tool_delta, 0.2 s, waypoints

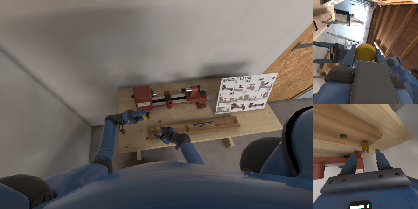R 17 860 283, -56 70 43, -60 0 -80, 56. L -63 689 332, 96 -25 7, -25 -97 -2, 57. Base. Camera 1718, 0 86 50, 100 0 0

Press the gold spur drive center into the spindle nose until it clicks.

R500500500500500500500 L500500500500500500490 B500500500
